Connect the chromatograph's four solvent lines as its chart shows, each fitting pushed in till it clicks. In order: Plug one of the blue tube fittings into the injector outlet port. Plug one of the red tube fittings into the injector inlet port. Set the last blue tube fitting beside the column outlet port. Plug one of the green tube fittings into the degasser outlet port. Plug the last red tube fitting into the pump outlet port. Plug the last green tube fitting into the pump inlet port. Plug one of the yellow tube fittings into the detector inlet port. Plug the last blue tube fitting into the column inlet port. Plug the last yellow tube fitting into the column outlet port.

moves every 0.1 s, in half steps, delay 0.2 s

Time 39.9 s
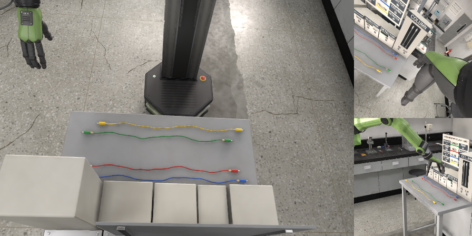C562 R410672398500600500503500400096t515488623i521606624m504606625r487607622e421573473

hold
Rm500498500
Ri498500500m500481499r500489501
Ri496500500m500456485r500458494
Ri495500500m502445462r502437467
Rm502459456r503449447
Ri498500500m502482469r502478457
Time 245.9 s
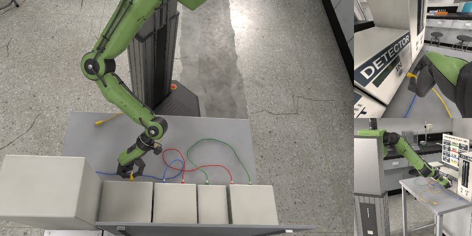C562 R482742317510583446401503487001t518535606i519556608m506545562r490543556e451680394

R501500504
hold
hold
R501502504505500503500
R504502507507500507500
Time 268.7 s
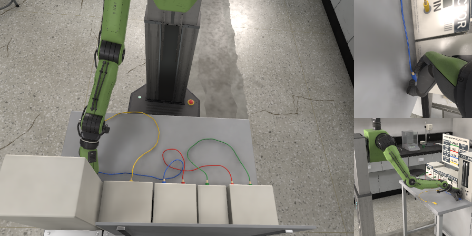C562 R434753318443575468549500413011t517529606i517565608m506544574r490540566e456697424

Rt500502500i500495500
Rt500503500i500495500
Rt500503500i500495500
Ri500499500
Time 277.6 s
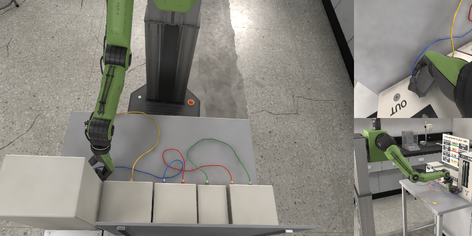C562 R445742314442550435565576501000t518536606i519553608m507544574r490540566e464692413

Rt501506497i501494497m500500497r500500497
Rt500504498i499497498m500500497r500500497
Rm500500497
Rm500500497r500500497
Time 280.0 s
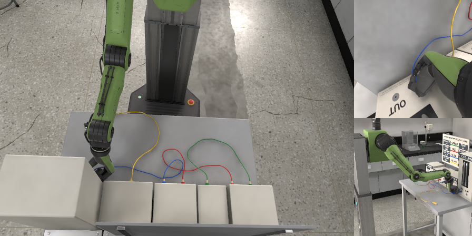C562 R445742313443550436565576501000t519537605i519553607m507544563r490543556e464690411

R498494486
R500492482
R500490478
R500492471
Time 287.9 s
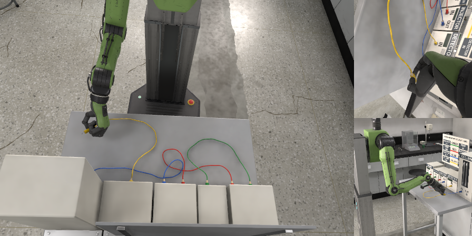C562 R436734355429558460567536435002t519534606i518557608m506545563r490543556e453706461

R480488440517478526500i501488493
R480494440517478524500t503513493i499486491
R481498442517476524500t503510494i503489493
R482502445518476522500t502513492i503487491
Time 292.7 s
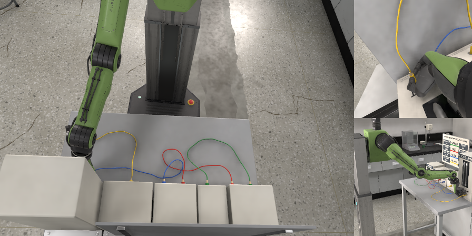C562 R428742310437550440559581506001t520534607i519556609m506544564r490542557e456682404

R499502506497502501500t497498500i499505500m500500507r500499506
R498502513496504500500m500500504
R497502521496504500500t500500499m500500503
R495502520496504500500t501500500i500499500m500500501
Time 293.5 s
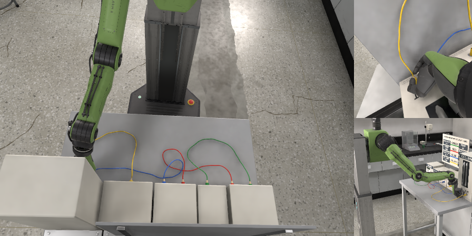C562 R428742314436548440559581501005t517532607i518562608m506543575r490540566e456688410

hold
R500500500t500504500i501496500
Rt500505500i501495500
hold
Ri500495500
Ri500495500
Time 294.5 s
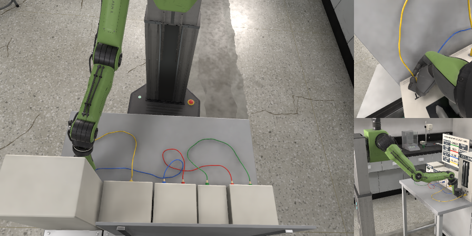C562 R427742314435548440559581501000t518536607i519554608m506543574r490540566e455688410

Rt501509495m500500497
Rt501506497i501494497m500500497r500500497
Rt500504498i499496498m500500497r500500497
R500500500500500500500m500500497
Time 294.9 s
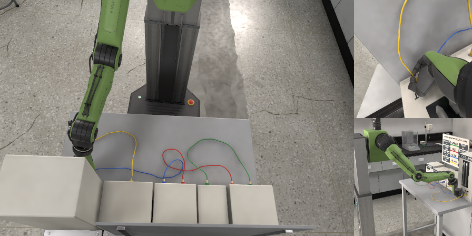C562 R427742314435548440559581501000t518537606i520553608m507543571r490540563e455688410

Rm500500497r500500497
R501498498m500500497r500501498
R501498494
R502498487
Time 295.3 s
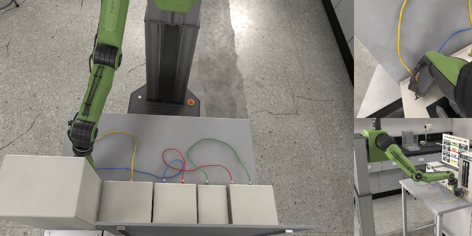C562 R427742314435548440559581501000t518536607i519553608m507543568r490540560e455688410

R504496482498500499500t500505498i501496498m500501499r500501499
R505494480i501495497m500501499
R504494478t499506498i501494497m500501498r500501498
R502494477498500499500t499507497i501493496r500501498
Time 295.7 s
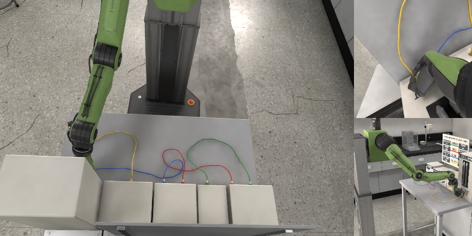C562 R427742313436548440559581501000t519537606i519553608m507544565r490541559e456687409

R503494475498500499500t500508497
R502492472i502492496r500501499
R502490472t499508497m500500499
R501490470
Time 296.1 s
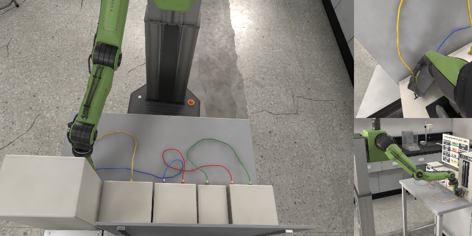C562 R428742313436549441560580501000t519537605i519553607m507545564r490543556e456685407

hold
hold
R498494486
R495494496
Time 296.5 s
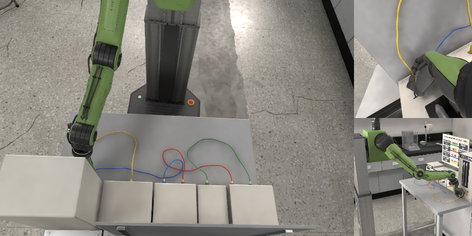C562 R428742312436549441560580501000t522537605i522553607m507545563r490543556e456684406

R495498502499500502500
R496498505
R497498496
R498498490
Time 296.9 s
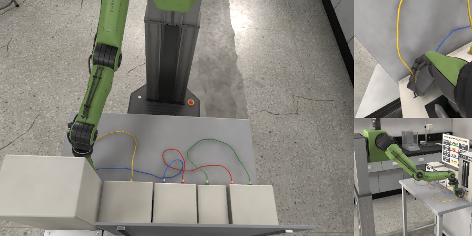C562 R428742312436548440559581501000t520537606i522553608m507545563r490543556e456687408

R499496484
R501496479
R501496474
R503494470498500499500
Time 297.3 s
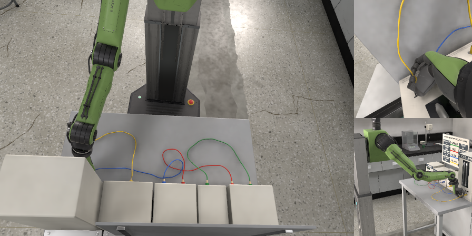C562 R427742312435548441559581501000t520537605i522553608m507545563r490543556e455685407

R505494471
hold
hold
R501498489
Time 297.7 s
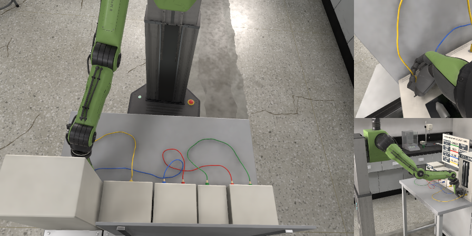C562 R427742311436549441560580501000t521538605i522553607m507545563r490543556e456683405

R500498500500500500500t498503499i498497497m500500503r500499502
R504496506t497495502i496506499m500498507r500499505
R510492511t497490501i496513500m500500508r500497509
R517482519t497489501i497514501m500500506
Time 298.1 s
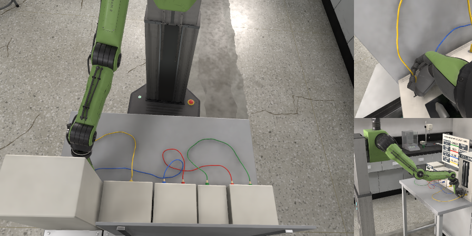C562 R427742311436548441560580501000t520537605i522553608m507545563r490543556e456685406

R515476529t498491501m499500505r500499505
R504468542501500503500t500497500i499503500
R495460553502500505500
R498460570
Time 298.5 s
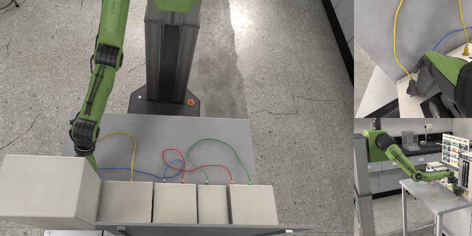C562 R430739315436549441560580501014t517526607i518567608m506544572r490540565e457689411

R505464587500500504500
R513474597
R521480601
R524486602
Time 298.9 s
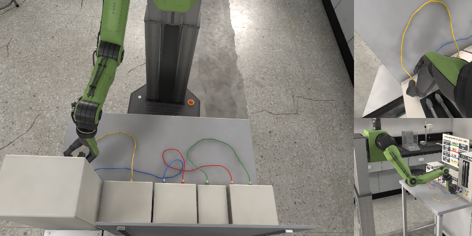C562 R431730331435547440558582502014t517526606i517568608m506543574r490540566e455699429

R524490602501500498500
R525492601
R526492599499502497500
R524492589499502497500
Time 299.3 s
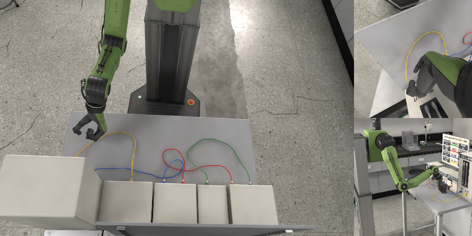C562 R436727352435547440558581502014t517526606i517568608m506543574r490540566e456705448

R518494577501500498500
R515494561501500498500
R512496545
R508498530
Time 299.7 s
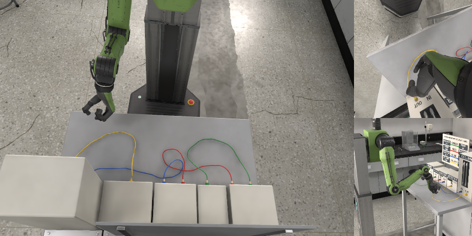C562 R441725370436548440560580501014t517526606i517568608m506543574r490540566e457707463

R503500517
R501498507
R501500503
hold
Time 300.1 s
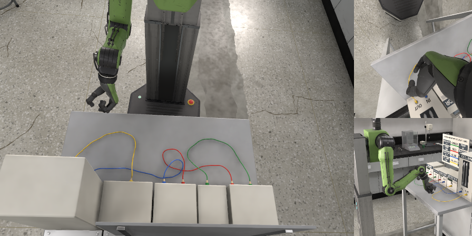C562 R443725376436549440560580501014t517526606i517568608m506543574r490540566e458707467

hold
hold
hold
hold
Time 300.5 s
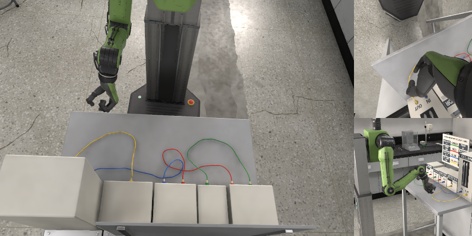C562 R443725376436549440560580501014t517526606i517568608m506543574r490540566e458707467

hold
hold
hold
hold
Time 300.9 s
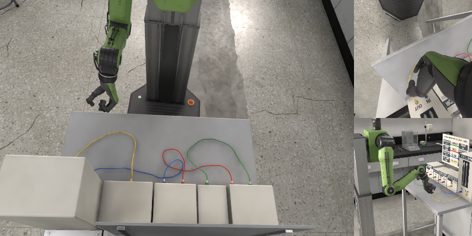C562 R443725376436549440560580501014t517526606i517568608m506543574r490540566e458707467

done
